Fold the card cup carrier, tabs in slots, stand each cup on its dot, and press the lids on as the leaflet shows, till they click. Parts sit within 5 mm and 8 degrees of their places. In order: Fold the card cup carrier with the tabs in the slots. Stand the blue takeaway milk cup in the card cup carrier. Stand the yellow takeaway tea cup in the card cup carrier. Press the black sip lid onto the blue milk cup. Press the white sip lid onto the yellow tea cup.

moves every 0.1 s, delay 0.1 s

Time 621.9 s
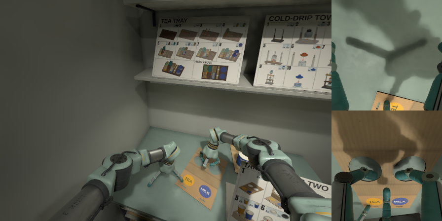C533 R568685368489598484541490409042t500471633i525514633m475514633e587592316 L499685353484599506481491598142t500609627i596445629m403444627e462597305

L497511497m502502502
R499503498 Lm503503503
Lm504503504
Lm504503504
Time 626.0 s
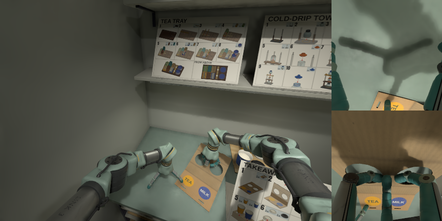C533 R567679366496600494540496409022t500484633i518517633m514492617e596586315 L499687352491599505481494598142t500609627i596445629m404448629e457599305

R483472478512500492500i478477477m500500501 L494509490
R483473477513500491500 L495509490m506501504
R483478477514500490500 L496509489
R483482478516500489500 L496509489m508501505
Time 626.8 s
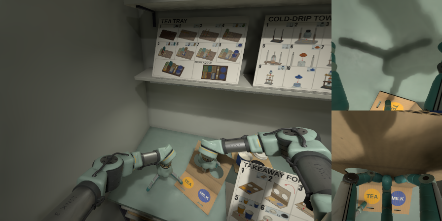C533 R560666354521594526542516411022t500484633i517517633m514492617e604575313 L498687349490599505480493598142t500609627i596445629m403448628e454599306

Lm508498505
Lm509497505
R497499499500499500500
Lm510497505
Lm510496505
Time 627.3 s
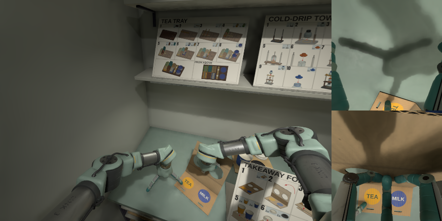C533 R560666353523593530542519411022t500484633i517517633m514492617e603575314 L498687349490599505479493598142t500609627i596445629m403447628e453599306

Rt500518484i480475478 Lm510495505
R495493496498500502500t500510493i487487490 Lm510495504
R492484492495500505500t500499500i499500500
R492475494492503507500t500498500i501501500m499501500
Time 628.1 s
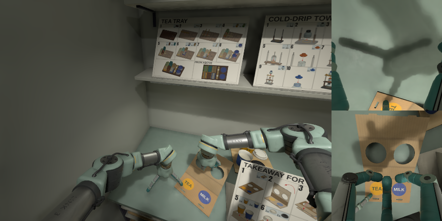C533 R558658352516597520535513407023t500480633i520518633m510495618e606570313 L498687349490599505479493598142t500609627i596445629m406443628e454599306

R514487532494521509500t500480512i522508511m465520521 L496509498
R514490533494522509500t500477512i525511506m465520517 L497508499
R514494532494522508500t500473508i526513503m469518510 L497508499m508503506
R514498532494522508500t500472503i525514501m470517504 L497508499
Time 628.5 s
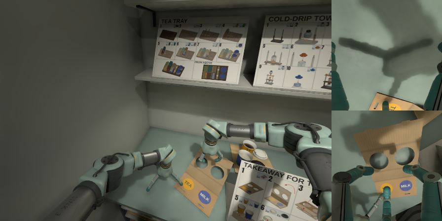C533 R562654360510599510515509401064t500459642i541525645m473516640e606569313 L498687349490599505480493598142t500609627i596445629m405441627e455599306

R514501532494521508500t500472501m474515501 Lm508504507
R514503533494521508500m480511499 Lm508505507
R514505534494522508500t500490499 Lm507508507
R512505527495518506500
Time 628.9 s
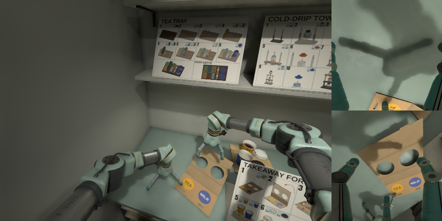C533 R567653373500600500486500401142t500421647i570541647m434539647e602572316 L498687350490599504481494598142t500609627i596445629m406440627e455599306

R507503517497512504500 Lm506509508
Lm507508507
R501499501 Lm507508507
Lm507509508
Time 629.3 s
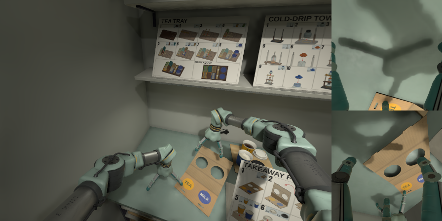C533 R570655379494600496471494405142t500418646i571541647m429541646e596575318 L498687350490599504481494598142t500609627i596445629m405441627e455599305

Lm507510508
Lm506510508
Lm506511508
R499499500 Lm506511508
Lm507512508
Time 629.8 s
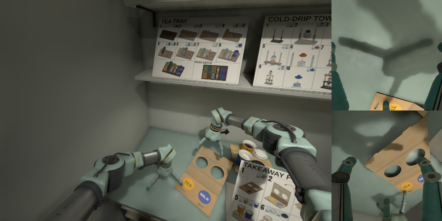C533 R570655380494600496470494405142t500418646i571541647m429541646e596575318 L498687350490599504482494598142t500609627i596445629m405442628e455599306

Lm507512508
hold
hold
Lm506511507
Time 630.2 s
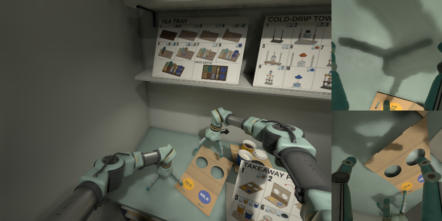C533 R570655380494600496470494405142t500418646i571541647m429541646e596575319 L498687350491599504483494598142t500609627i596445629m405445628e455599306

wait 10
R498515498501499501500
R498530496
R497543494502498502500
R497544494502498502500
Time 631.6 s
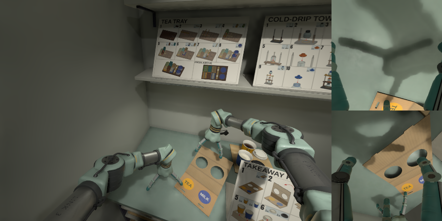C533 R570659380494600497471495404142t500418646i571541647m429541646e595577319 L498687350491599504483494598142t500609627i596445629m404445628e455599306

R496536496501498501500
R496525497500497499500
R497513497500496499500
R496505496500494499500
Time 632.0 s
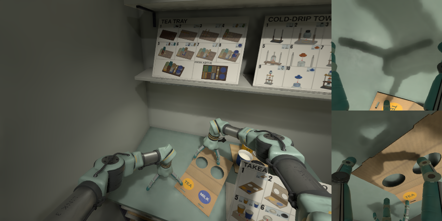C533 R569672378492600497473495404142t500418646i571541647m429541646e592585318 L498687350491599504483494598142t500609627i596445629m404445628e455599306

R496499494502492501500
R496497493503490503500
R497495493505490505500
R496494493506490506500
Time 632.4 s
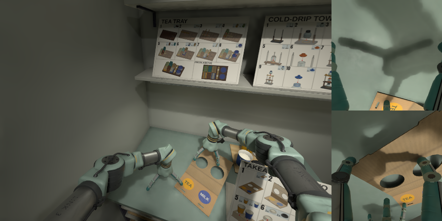C533 R568673377493600498480496402142t500418646i571541647m429541646e593586317 L498687350491599504483494598142t500609627i596445629m404445628e455599306

R496492491509489508500t500503501i501499499
R495491488511486510500i502498499
R494491485512483510500t500506502i503498499
R493492484512482509500t500507503
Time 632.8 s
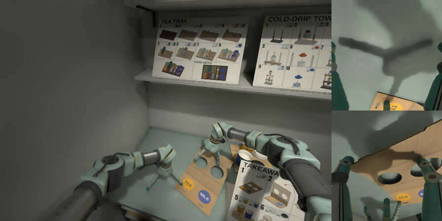C533 R567671376486599504490503401142t500414645i569542647m429541646e602585312 L498687350491599504483494598142t500609627i596445629m405445628e455599306

R493492484510485506500t500508503i505497499
R493493485t500509504i505498499
R494492488500499500500t500509504i505498499
R494490490494508497500t500510504
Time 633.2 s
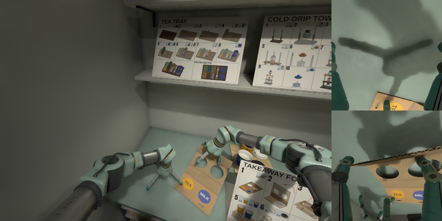C533 R565667372477596514505516401142t500414645i570540647m429541646e611584306 L498687350491599504483494598142t500609627i596445629m405445629e454599306

R491486489491513496500i501501500 Lm505510507
R487481488491515496500t500511504i498502500e494485509
R483477486491515497500t500511504
R478473483492514497500t500511504 Lm507511508
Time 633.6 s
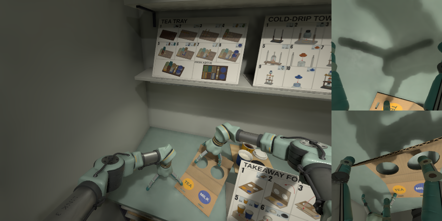C533 R564664369480597511497511401142t500415645i574540646m429541646e611581307 L498687350491599504483494598142t500609627i596445629m404444628e455599306

R474470479493511498500
R472469474495508498500
R471470470496505499500 Lm507512509
R469472466497503499500t500506502
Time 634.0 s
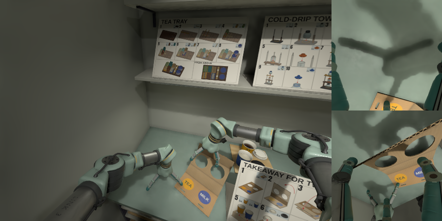C533 R557653363484599507481504402142t500420647i571541646m429541646e611575309 L498688350491599504483494598142t500609627i596445629m404444628e455599306

R468476464t500505502 Lm508512509
R467480462
R467483462t500502500
R466487460t500501500 Lm509512509
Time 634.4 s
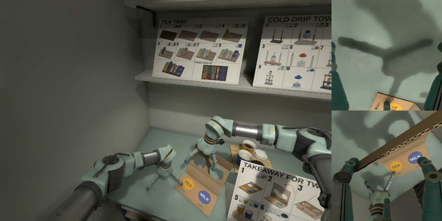C533 R548646354485599506478503402142t500423648i571541646m429541646e611572309 L498688350491599504483494598142t500609627i596445629m403445627e455599306

R465492460t500501500
R464496459t500500501
R464502460
R464506460t500501500
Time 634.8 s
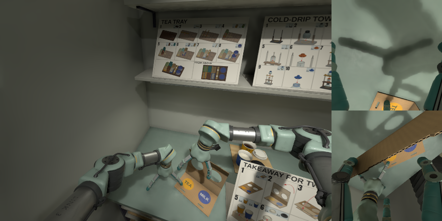C533 R536642340485599506478503402142t500420647i571541646m429541646e609571311 L498687350491599504483494598142t500609627i596445629m404445629e455599306

R465510460
R466513460499499500500t500501500e475514513
R467515460499498500500e472516513
R469517461499497500500e470518512 Lm508511508
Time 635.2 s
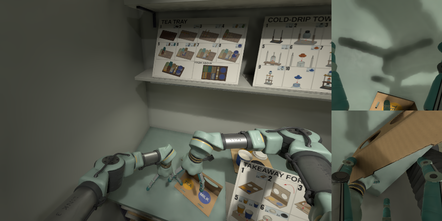C533 R525644328486599506478503402142t500419647i571541646m429541646e602575315 L498687350491599504483494598142t500609627i596445629m404445629e455599306

R470520461498495498500e467518513 L496508500503499509500m508510508
R471522462498494497500e463521512 L497507502503501509500
R473526464497492495500e459520512 L498507503503504510500
R477530467496491494500 L499506504503506510500
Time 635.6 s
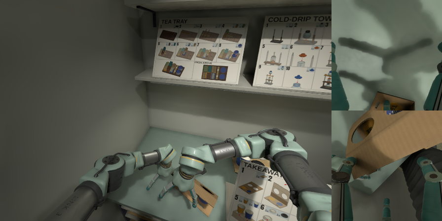C533 R515651315487599504483502402142t500418647i571541646m429541646e591581320 L499687351491599505484494599142t500609627i596445629m405445629e456599306

R483534474494489492500 L499506504504506510500
R490537482493488491500 L499506503504505510500
R500535492492487490500
R507532500492486490500 L498507500503501509500
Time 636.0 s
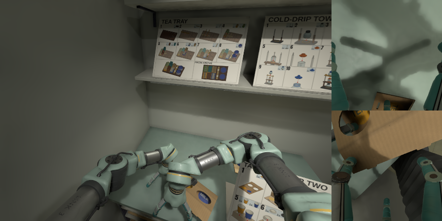C533 R509661306495600498494497400142t500418647i571541646m429541646e579588322 L499687352489599507492492599142t500609627i596445629m404446628e458598306

R514526507492485490500 Lm510509510
R517521511493484491500t500504501
R514513509494488493500 Lm513510512
R510507506 L500506496m515510513
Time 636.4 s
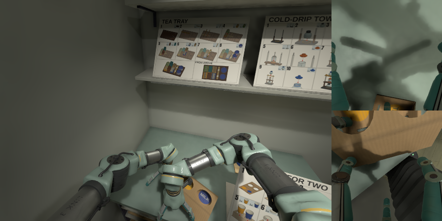C533 R512669306506599492507491401142t500418647i571541646m429541646e574589323 L499687353488599507494492600142t500609627i596445629m400444625e460598306

Lm517511514
Rt500499500 Lm518511515
Rt500498500 Lm519511515
Lm521512515
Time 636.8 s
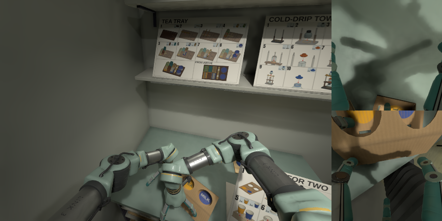C533 R515671307511599490516488402142t500421647i571541646m429541646e573588323 L499687353488599506493493600142t500609627i596445629m399444624e460598305

Ri513507493
Ri518511488 Lm521511515
Ri518511487
Ri516509486
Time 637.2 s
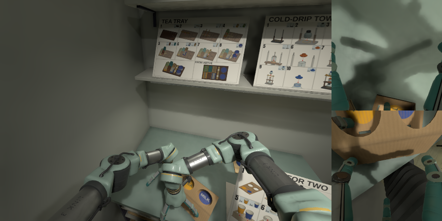C533 R515671307511599490516488402142t500420647i581547641m429541646e573588323 L499687353488599506493493600142t500609627i596445629m401443625e460598305

Ri511506490
hold
Lm521512515
hold
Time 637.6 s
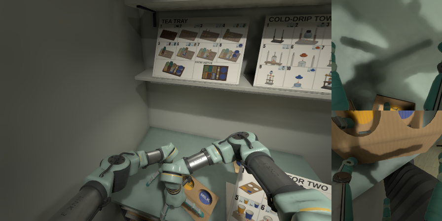C533 R515671307511599490516488402142t500420647i597556627m429541646e573588323 L499687353488599506492493599142t500609627i596445629m401443625e460598305

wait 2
R507503501499495500500 L499503494505500510500
R513504502499488501500 L499500493507498513500
R518505504500483501500 L499499492507497514500
R520506507499481500500 L500499491507498514500
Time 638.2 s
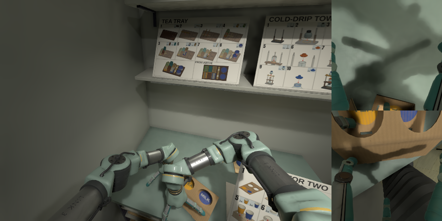C533 R517672307511599491523489403142t500420647i597556627m429541646e574587323 L499686352485599506490492599142t500609627i596445629m401442625e461598305

R520508510498484499500
R520509513498488498500
R519511515499494499500
R518511516500500501500
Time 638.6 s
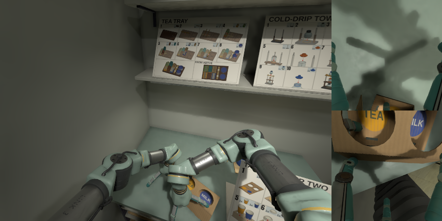C533 R521674310512599494540489409142t500421648i597556627m429541646e577585323 L499685352481598507488490599142t500609627i596445629m401442625e462597306

R515510516500506501500 Lm520514515
R513508515500509501500
R509505511
Ri500501500 Lm517511512
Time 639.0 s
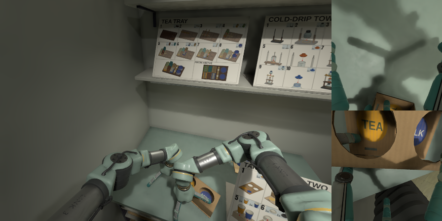C533 R526677315511599494539490409142t500421648i599555626m429541646e581586322 L500684352481598508489490599142t500609627i596445629m404445628e462596306

Ri498503500
Ri496504502
Ri492504504
Ri491504504 Lm517510512
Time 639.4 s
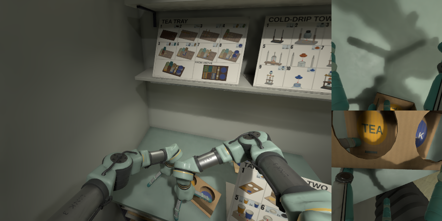C533 R526677316511599494539490408142t500421648i600557624m429541646e582586322 L500684352481598508489490599142t500609627i596445629m404446629e462596306

R505501501500505500500i493504503 L494508496504499509500
R506501502500507501500 L493507494504497509500
R507502502500509501500 L493507493504496509500
R507502502 L493508494503497508500m517509512
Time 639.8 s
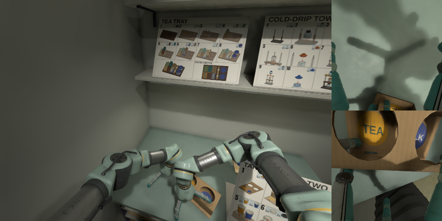C533 R527677316512599494539490409142t500421648i596558627m429541646e582586322 L500684351481598508488489599142t500609627i596445629m404445629e462596306

R506503501500509501500 L493511495502499506500
L492514497501500503500
R505504500 L492516497500500500500
L491518498500500499500
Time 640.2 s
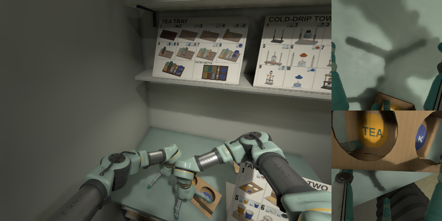C533 R527678317511599493536490407142t500421648i596557627m429541646e582586321 L500685350484599507485491598142t500609627i596445629m404446629e460597306

R504503499501506502500 L490519498499500498500m518508512
L490519498499500498500
R503502498 L490518498499500499500m518507512
R503501497501505502500i502498499 L491516498500500501500
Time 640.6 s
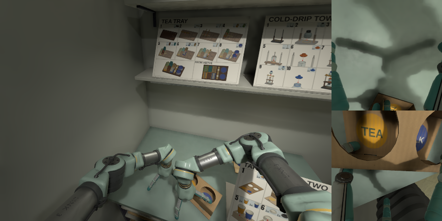C533 R528679317511599493536489407142t500421648i596558627m429541646e582587321 L500688350495600503484496599142t500609627i596445629m404446629e456600305

R502501496i503497499 L491514498
R502501496502503503500i504497499 L491511498501500505500m518507512
R501501496
R501502497502502503500i499504500 Lm518506512
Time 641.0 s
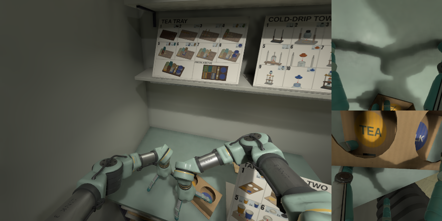C533 R527679316510599493536490407142t500419647i601553625m429541646e582587321 L500690350500600501484499599142t500609627i596445628m404446628e454601305

R501503498502502503500i493507502 L492509498
R502504498502503503500 Li499500500
Ri498504499
Ri499505498
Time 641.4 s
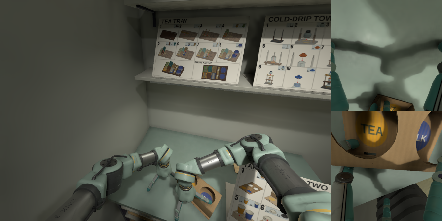C533 R527680316509599495537492407142t500421648i600556625m429541646e583588320 L500690350500600501483499599142t500609627i595445628m404445628e454601304

Ri499506498
Ri498507498 Lm519507513
Ri496508499 Li501500499
R503502497501504503500i494507501
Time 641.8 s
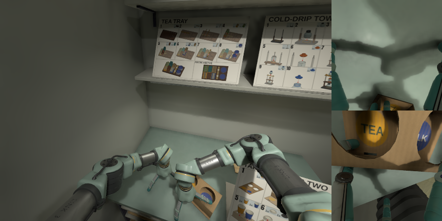C533 R527680316509599495537492407142t500421648i601558623m429541646e583588320 L500690350500600501483499599142t500609627i595445629m404445628e454601304

Lm520507513
hold
hold
R504502498
R504501499500506502500 Li501499499m520507513
